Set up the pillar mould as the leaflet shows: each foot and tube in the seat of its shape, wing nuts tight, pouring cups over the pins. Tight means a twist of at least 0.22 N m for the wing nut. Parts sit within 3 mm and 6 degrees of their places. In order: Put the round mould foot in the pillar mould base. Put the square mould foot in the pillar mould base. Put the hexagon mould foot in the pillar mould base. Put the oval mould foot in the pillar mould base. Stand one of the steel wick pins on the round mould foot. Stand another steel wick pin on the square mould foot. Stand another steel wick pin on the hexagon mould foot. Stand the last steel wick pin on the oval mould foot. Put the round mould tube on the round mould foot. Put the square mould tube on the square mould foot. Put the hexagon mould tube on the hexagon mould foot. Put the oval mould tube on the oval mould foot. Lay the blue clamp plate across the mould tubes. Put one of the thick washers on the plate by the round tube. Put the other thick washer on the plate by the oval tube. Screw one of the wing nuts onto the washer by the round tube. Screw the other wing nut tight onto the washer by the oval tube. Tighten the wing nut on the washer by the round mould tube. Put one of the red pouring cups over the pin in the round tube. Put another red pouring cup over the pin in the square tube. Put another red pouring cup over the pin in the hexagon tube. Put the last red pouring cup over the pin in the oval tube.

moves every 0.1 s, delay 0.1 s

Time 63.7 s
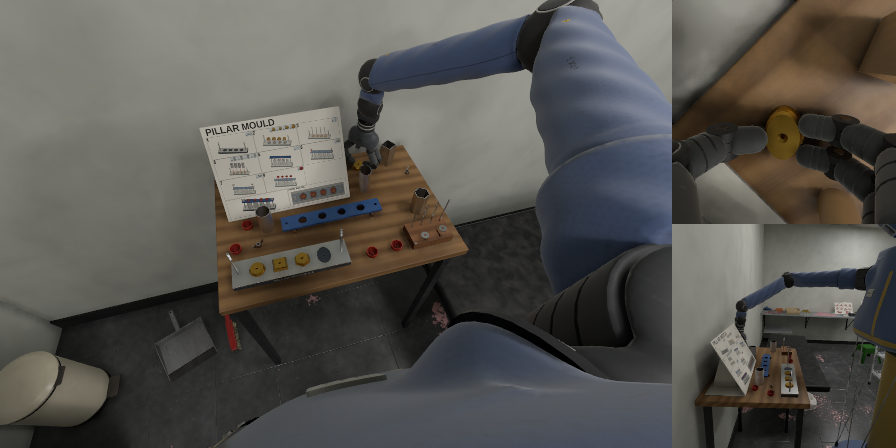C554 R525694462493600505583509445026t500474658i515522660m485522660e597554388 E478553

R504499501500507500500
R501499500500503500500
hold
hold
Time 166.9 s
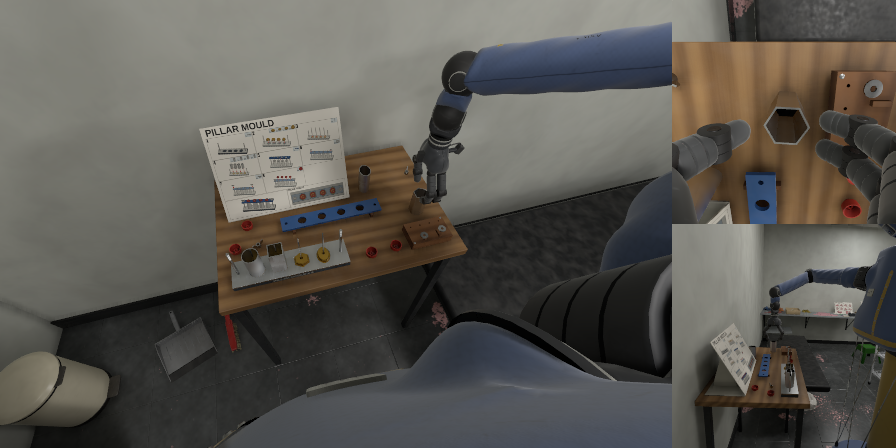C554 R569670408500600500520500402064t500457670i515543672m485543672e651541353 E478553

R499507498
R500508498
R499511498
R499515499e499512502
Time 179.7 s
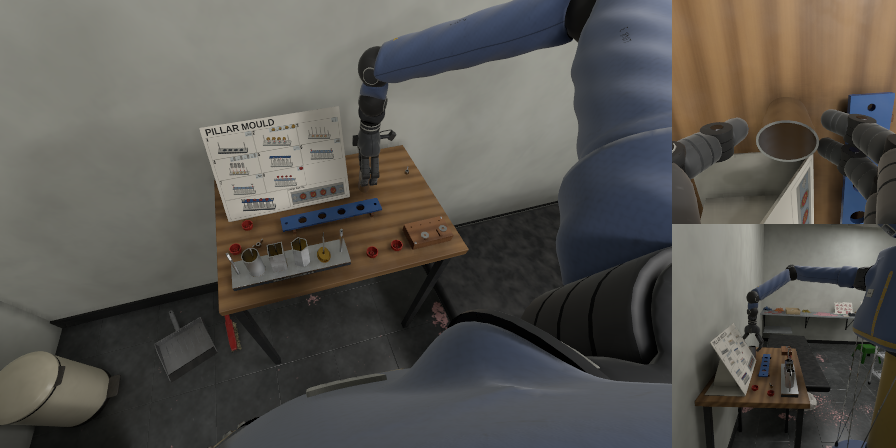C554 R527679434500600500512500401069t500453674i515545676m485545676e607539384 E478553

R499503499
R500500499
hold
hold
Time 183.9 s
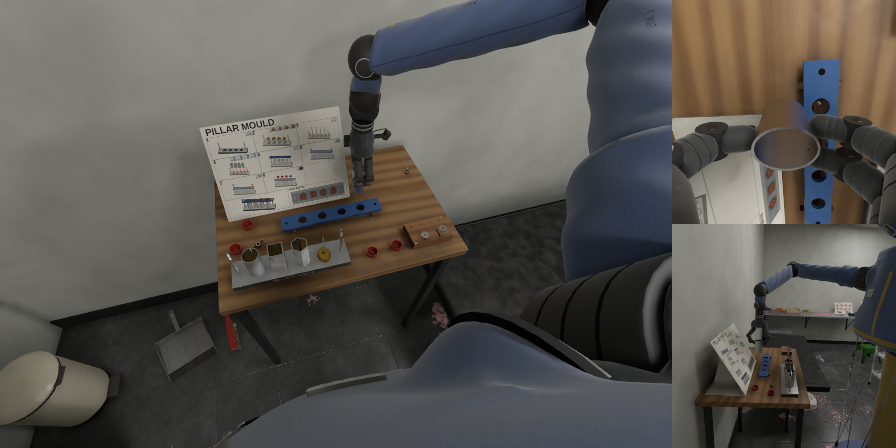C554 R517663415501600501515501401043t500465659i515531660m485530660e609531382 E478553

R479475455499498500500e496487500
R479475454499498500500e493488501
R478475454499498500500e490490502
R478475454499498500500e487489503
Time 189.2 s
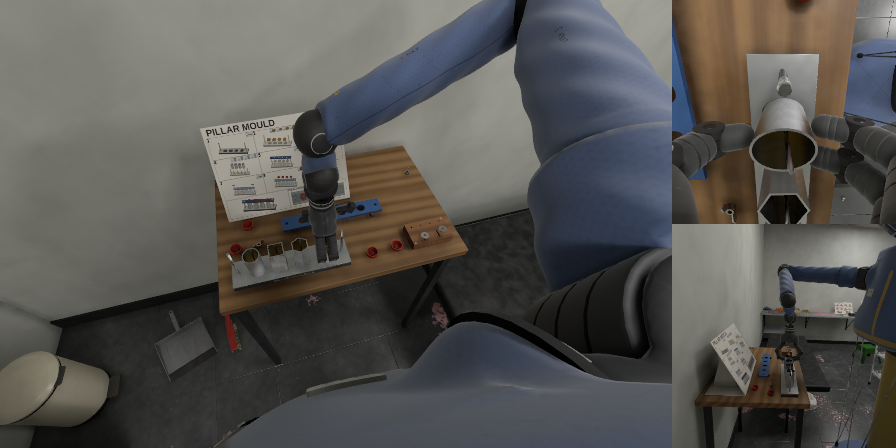C554 R492675361499600498518498402051t500461665i515534661m485534660e584540392 E478553

R500471499t500493510
R501462503i500504507m500503507e511474494
R501457510500499500500t500500501i500503503m500503503e514470492
R503463523501498499500t500501499i500503502m500503502
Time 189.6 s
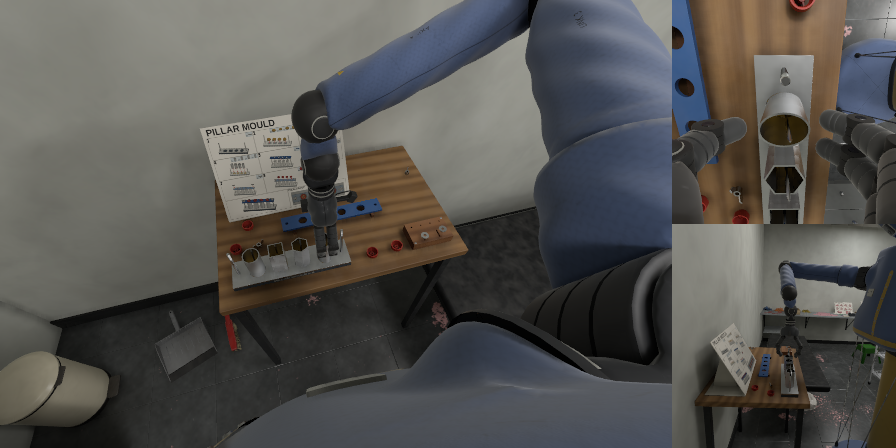C554 R493661362499600498518498402070t500452678i515544677m485544676e588529390 E478553

R505476537501498499500t500500499
R506495546501498499500
R506510547501497500500e511505497
R506519546501497500500
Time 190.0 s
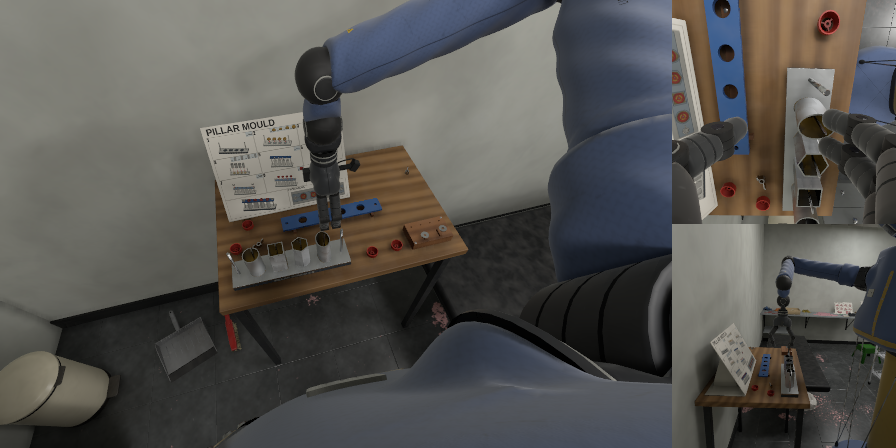C554 R495655379500600499522499402072t500452676i515547678m485547678e593526388 E478553

R505524543
R505531535502498499500
R503536525
R501535514e497521504
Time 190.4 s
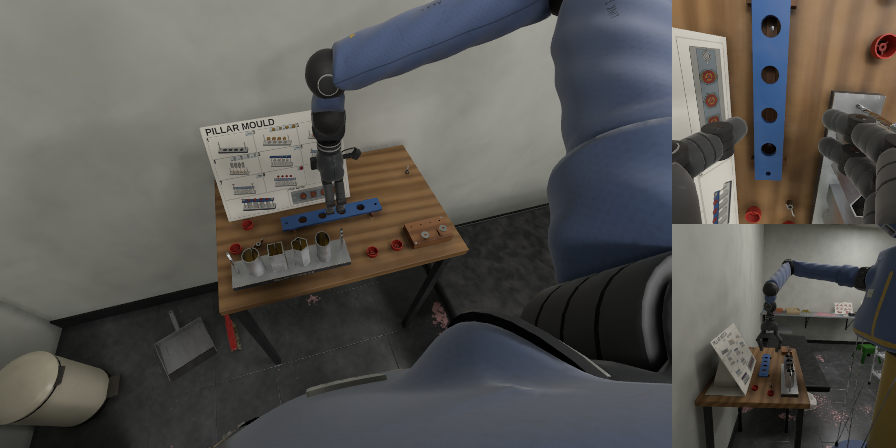C554 R498667396501600499525499403072t500452676i515547678m485547678e592534389 E478553

R501529506e496518503
R500520501e498513502
R499512499
R499505499
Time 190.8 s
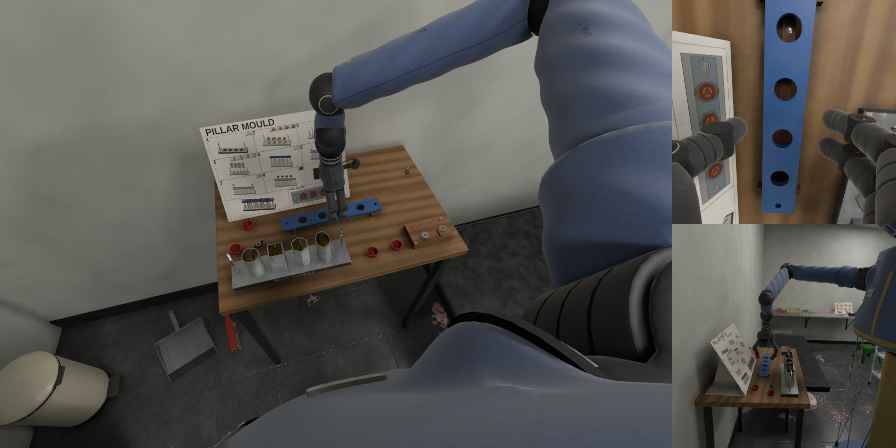C554 R498679400501600500525500403072t500452676i515547678m485547678e591539390 E478553

hold
hold
R499498498
R499499498
R499503498
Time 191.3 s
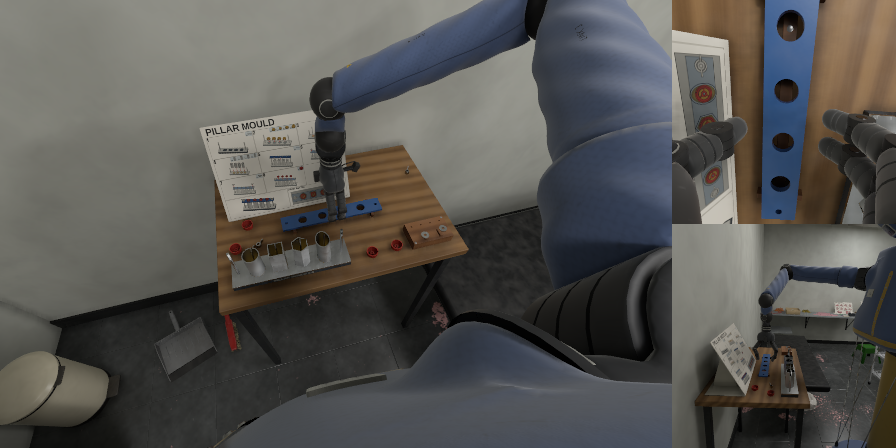C554 R498679400500600500525500403072t500452676i515547678m485547678e591539390 E478553

R499508498500499501500
R499512498
R500514499
R500513499
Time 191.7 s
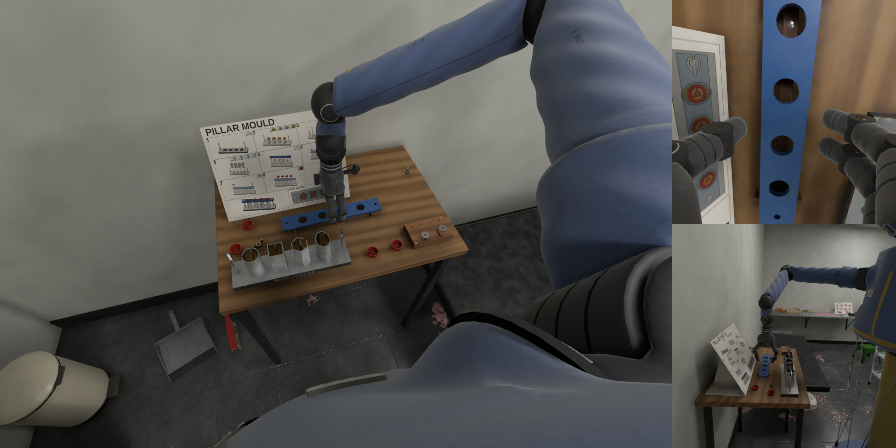C554 R498684399500600500526500403072t500452676i515547678m485547678e590543390 E478553

R499510499
R499507498
R499505498
hold
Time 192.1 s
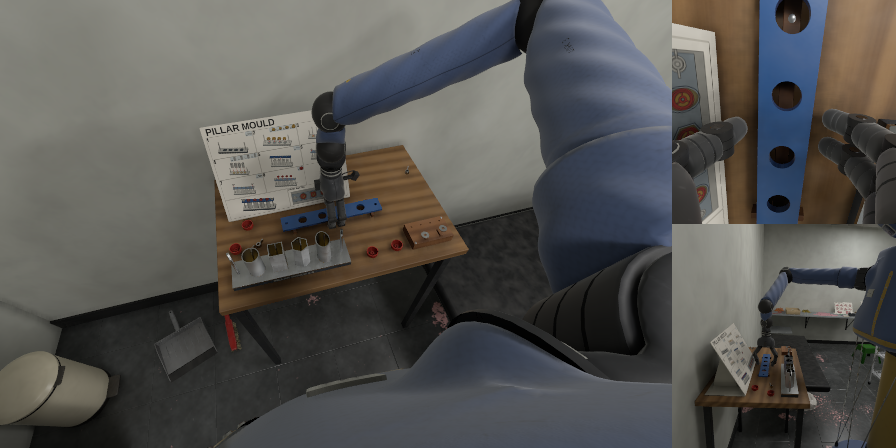C554 R498689399500600500526500403072t500452676i515547678m485547678e590546391 E478553

R500499499
hold
hold
Rt500512500i500490500m500490500
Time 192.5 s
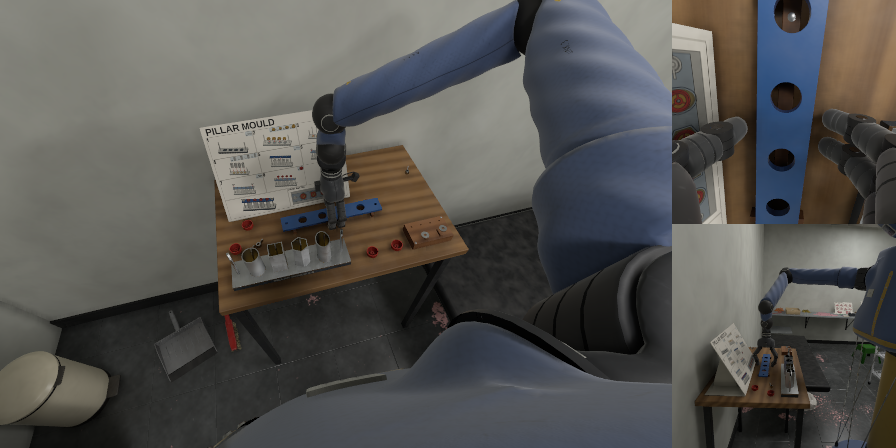C554 R498689399499600500526500403072t500452676i515547678m485547678e590546391 E478553

Rt500514503i500490503m500490503
Rt500514503i500491503
Rt500515501i500490502m500490502
Rt500517499i500487500m500487500
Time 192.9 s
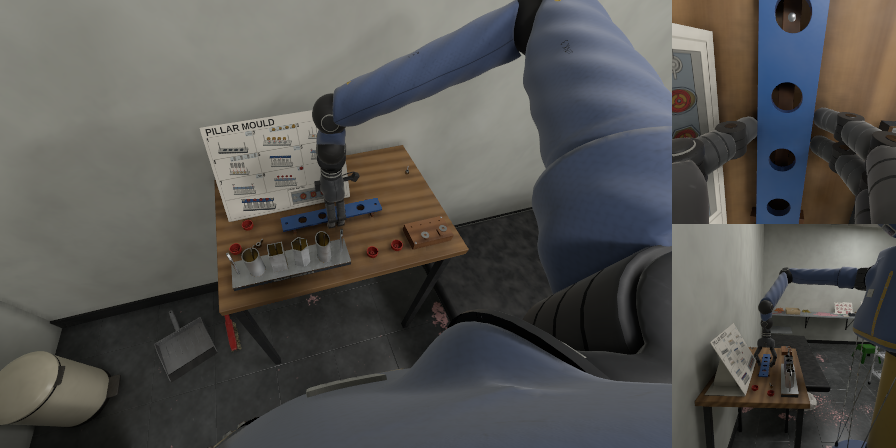C554 R498689399499600500526500403049t500466679i515537681m485537681e590546391 E478553

Rt500519498i500486499m500486499
Rt500519498i500485499m500485499
hold
Ri500484498m500484498
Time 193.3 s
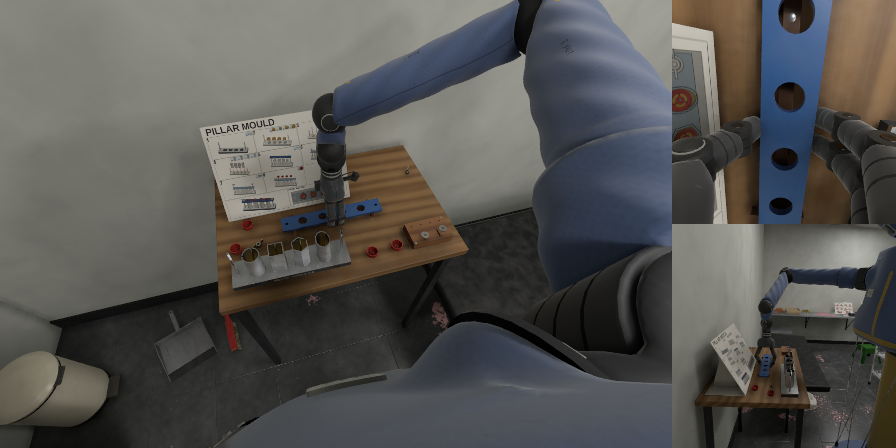C554 R498689400499600500526500403047t500468681i515537682m485537682e590546391 E478553

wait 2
R500496499
R499489498e502493499
R497478496e502485499
R494467492
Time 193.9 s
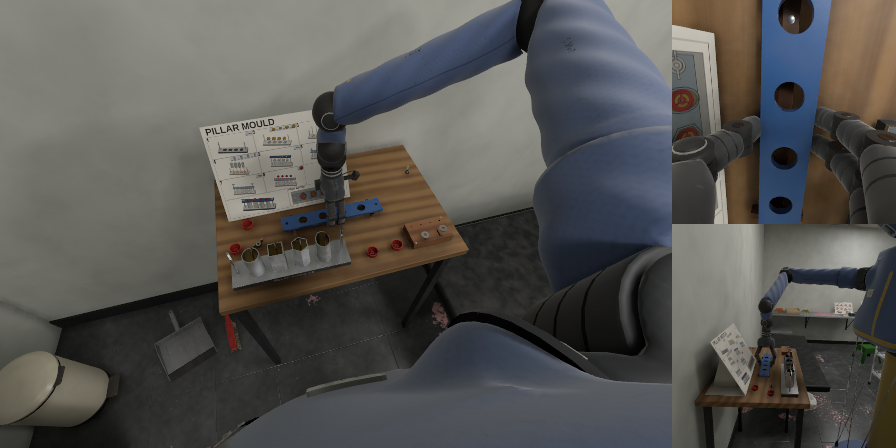C554 R498685399499600500526500403047t500468682i515537683m485536683e590541390 E478553

R484460484
R476463474500501499500
R468463469
R466466466e474483505
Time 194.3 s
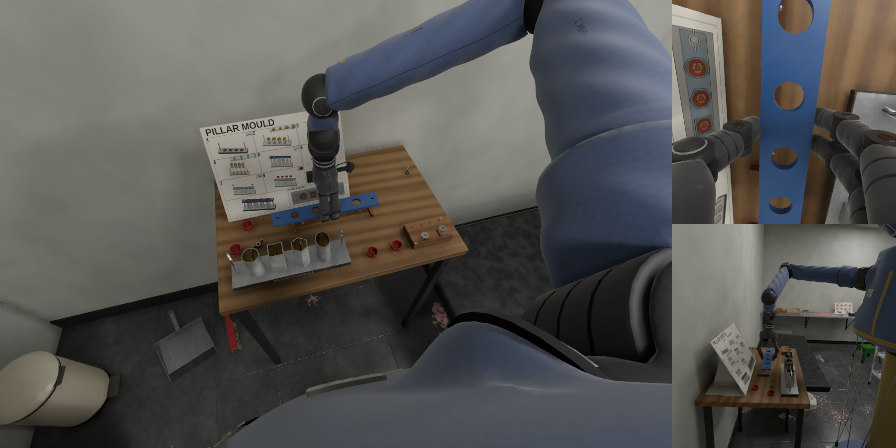C554 R490671392500600501525501403047t500468682i515537683m485536683e584534391 E478553

R466467465e471482504
R466467464500501500500e470482503
R468469464e468483502
R468470467e470486502
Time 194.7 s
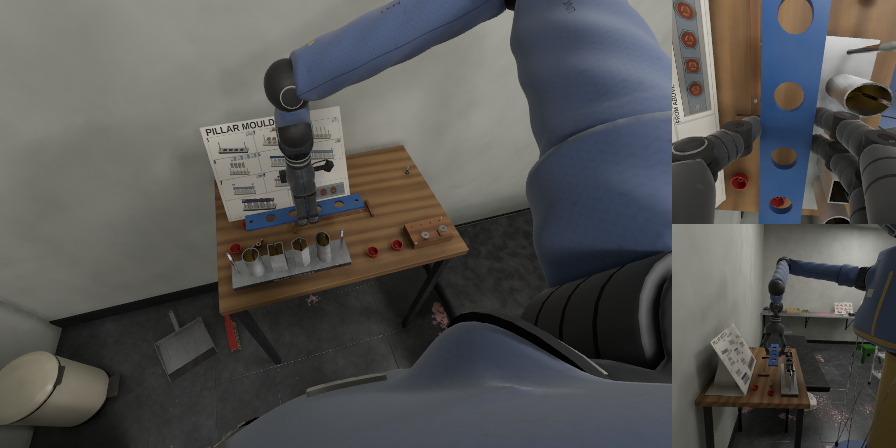C554 R476657377500600501524501403047t500468682i515537683m485536683e570526393 E478553

R473486472e471495502
R480502479e478505503
R489509488e489509503
R496509495e497509502
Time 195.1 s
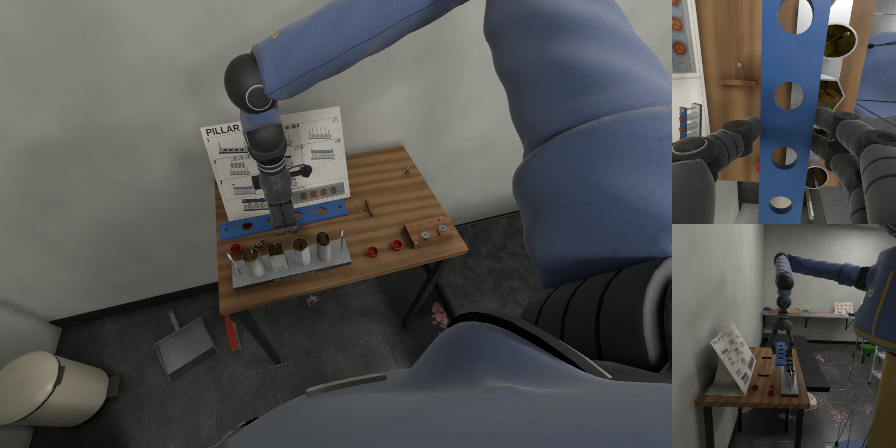C554 R466654367500600501524501403047t500468682i515537683m485536683e560526394 E478553

R499505498e501506501
Re502502500
hold
hold
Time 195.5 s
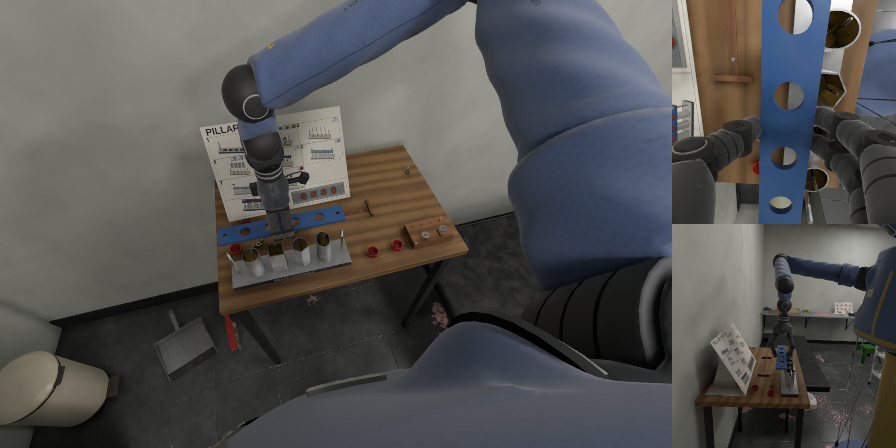C554 R465656366500600501524501403047t500468682i515537683m485536683e559526394 E478553

hold
hold
R500499499
R500499499
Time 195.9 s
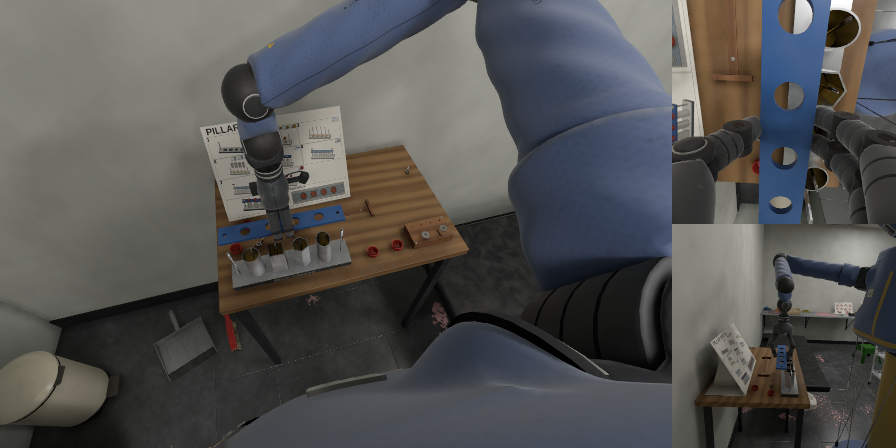C554 R465656367500600501524501403047t500468682i515537683m485536683e559526394 E478553

hold
R499498499
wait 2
R500497496
R501497492
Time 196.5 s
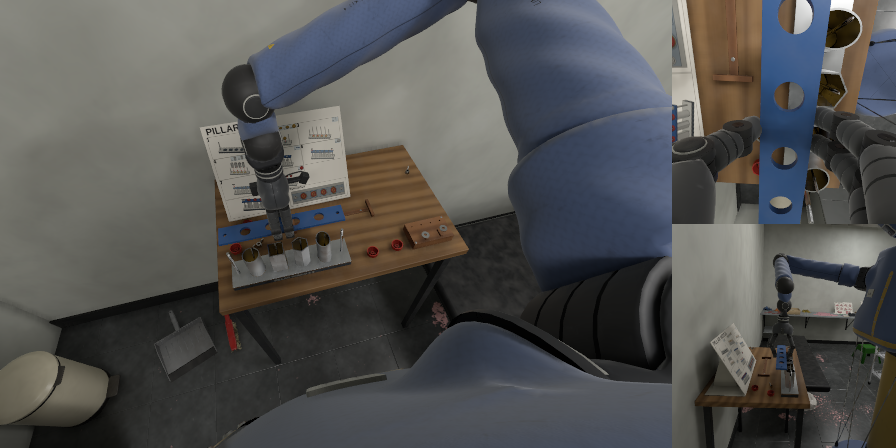C554 R465656366500600501524501403047t500468682i515537683m485536683e559527394 E478553

R503497486
R504497482
R504497479501500500500
R504497480
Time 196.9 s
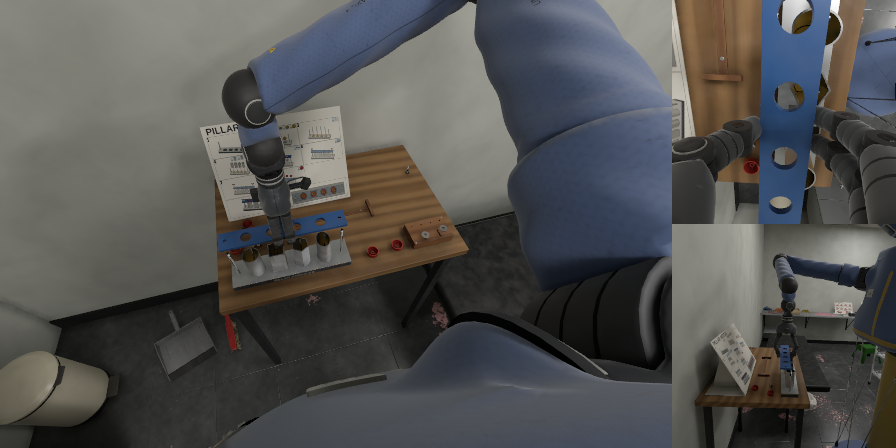C554 R467656360499600501524502403047t500468682i515537683m485536683e558527394 E478553

R503497485
R502499490
R501502494e503501501
R500503498
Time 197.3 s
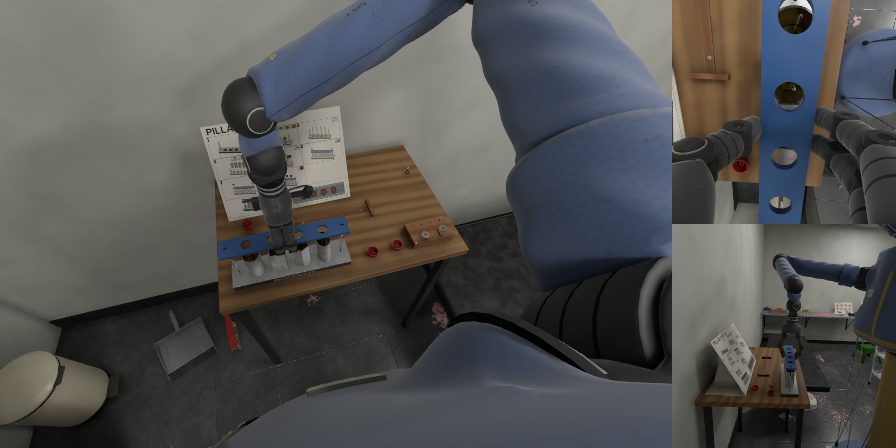C554 R468656355499600502524502403047t500468682i515537683m485536683e557527394 E478553

R499503499
R499502498
R499501498
R500501499
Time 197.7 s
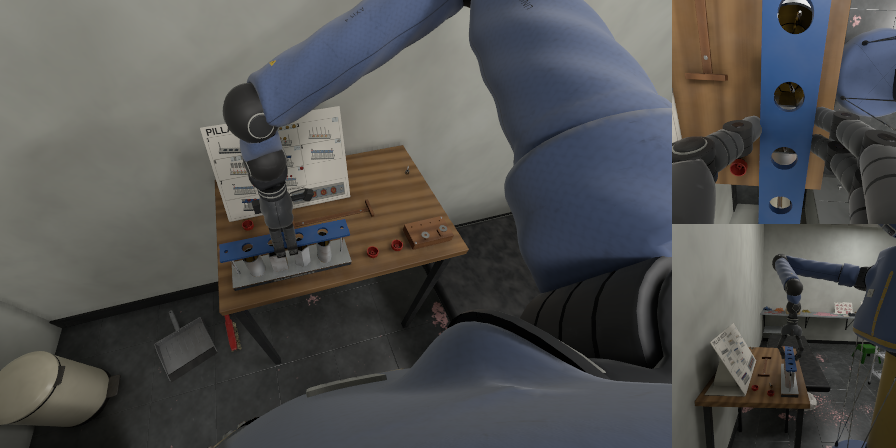C554 R468658355500600502524502403047t500468682i515537683m485536683e557528394 E478553

R500501499
R499502499500501501500
R499503498
R500505498500500500500
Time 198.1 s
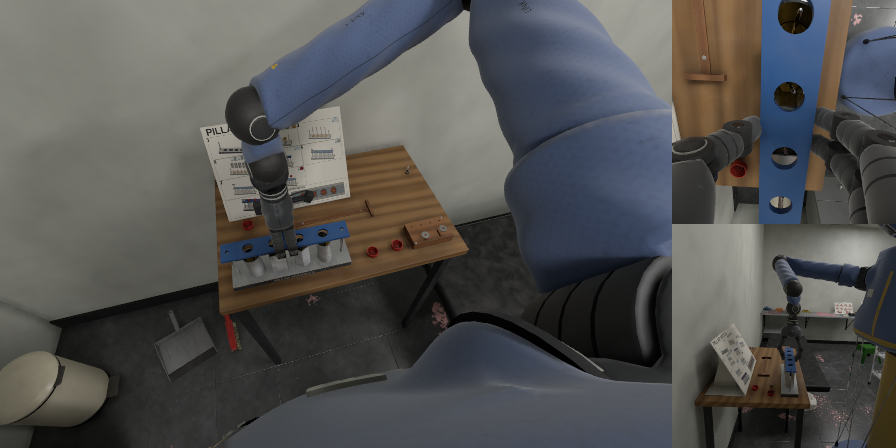C554 R468660356499600502523502403047t500468682i515536683m485536683e557530395 E478553

R499506498
R499506499
R499506499
R500505498
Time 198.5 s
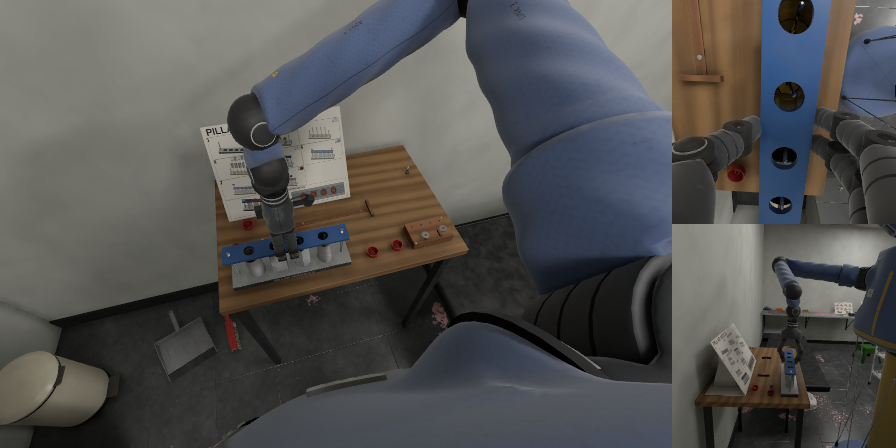C554 R468664356499600501524502403047t500468682i515537683m485536683e557533395 E478553

R500504498
R499502499
R499502499
hold
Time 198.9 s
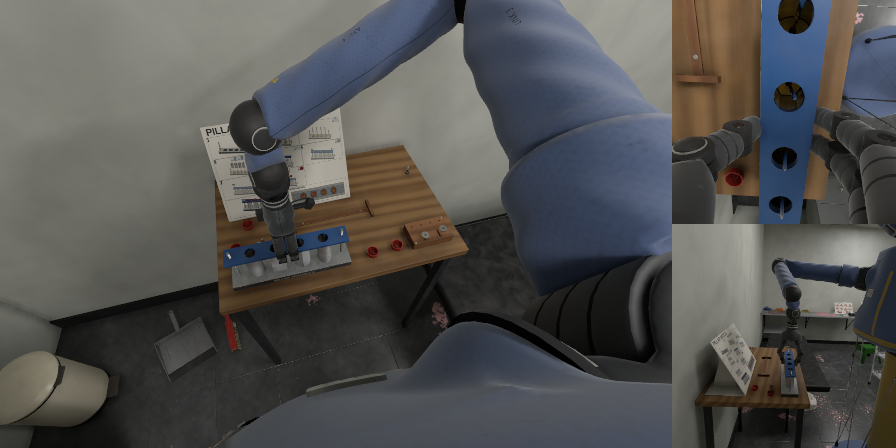C554 R468666356499600501524502403047t500468682i515536683m485536683e556534395 E478553

R500501498
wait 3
Rt500509498i500492499m500492499
R499500499t500499500i500499500m500499500
Ri500501500m500501500
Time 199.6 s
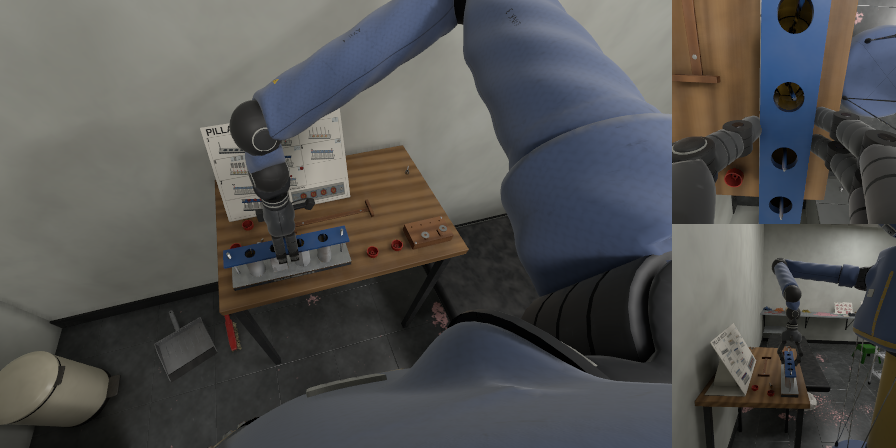C554 R468666356499600501524501403047t500467682i515536683m485536683e556535396 E478553

R499498499
R500493499i500499500
R500488498t500502500i500499500m500499500e504491499
R500486498m500498500e502489498
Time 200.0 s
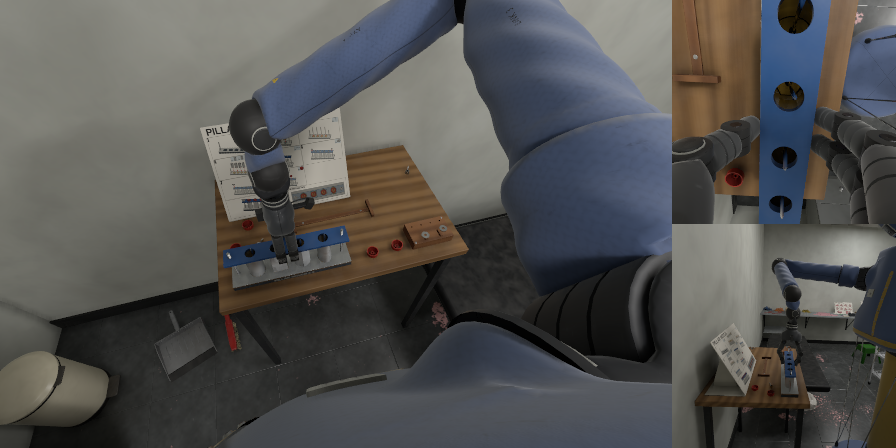C554 R468665356499600501524502403050t500465682i515538683m485538683e557534395 E478553

R499487498i500498500
R499492499t500496499i500502499m500502499
Rt500490497i500506497m500506497
Rt500488496i500508496m500508496
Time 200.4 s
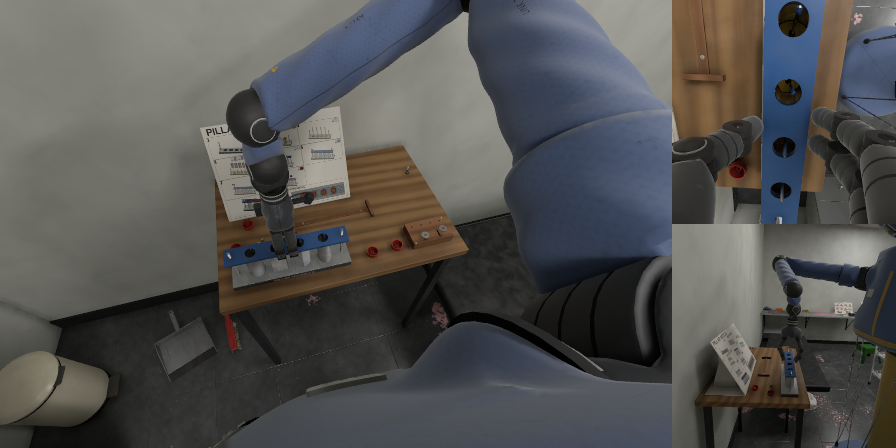C554 R468660356499600502524502403048t500467682i515537683m485537683e557530395 E478553

Rt500490496i500507497m500507497
R500498498t500497491i500501491m500501491
R500494498t500505487i500491481m500491481
R503491499t500509482
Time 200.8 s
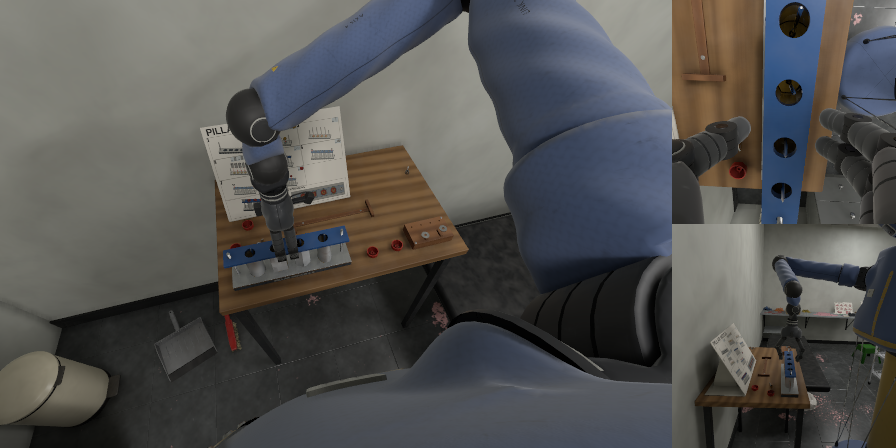C554 R468660355499600501524502403064t500456674i515542675m485542675e557529395 E478553

R513492501t500510487i500491489m500491489
R524496503500499500500t500507492i500490496m500490496
R536501506t500504498
R544504508500499500500t500503499e549503493
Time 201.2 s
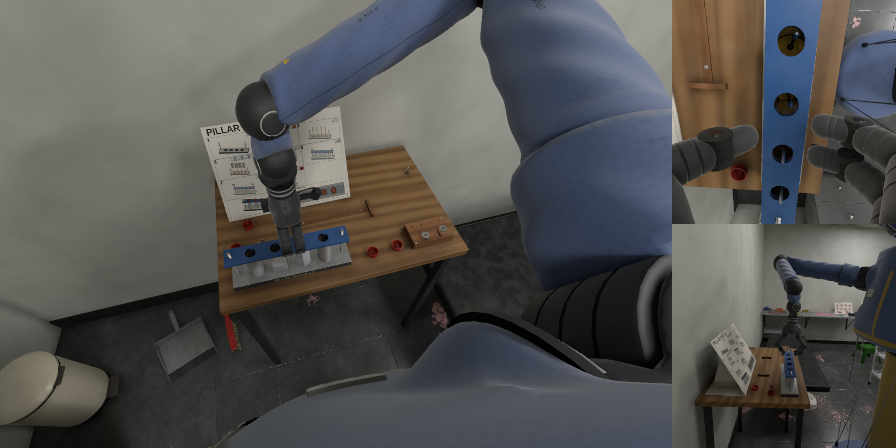C554 R476658357499600502524502403039t500468658i515529661m485529660e570529394 E478553

R549506509500499499500t500505501
R549506508500498499500t500495503
R550507508t500502499i500496499m500496499
R551507509500499499500t500504499i500499500m500499500e560507482
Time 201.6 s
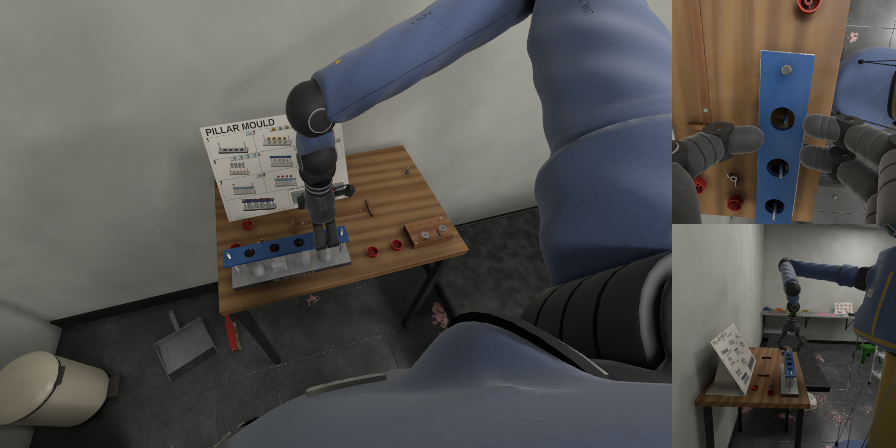C554 R497661361499600501527501404034t500468660i515525660m485525660e593532388 E478553

R551507510500499499500t500507497i500497499m500498499e562506478
R550506509500498499500t500504500i500501500m500501500e561509475
R551507508m500501501e561511472
R551506509500499499500t500500501e559508469
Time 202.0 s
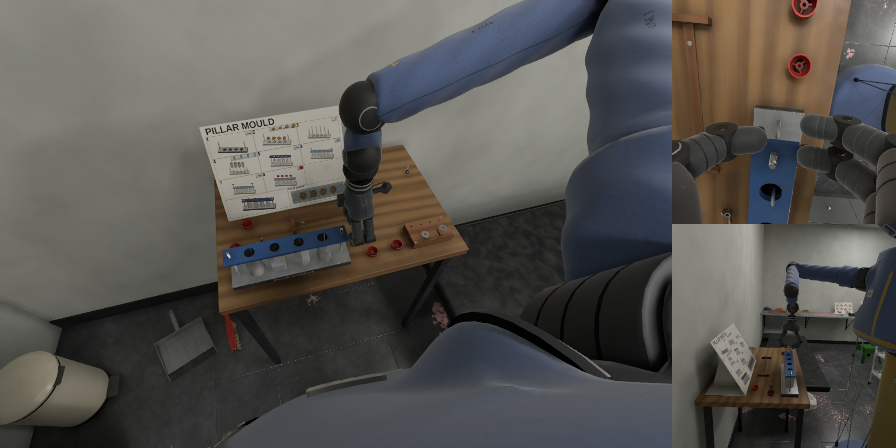C554 R519664365499600501529501404027t500474658i515523659m485523659e619534378 E478553

R551507509500498499500e557509466
R550506508e555511463
R550506509501499499500e552511461
R550506509501499499500e549512459
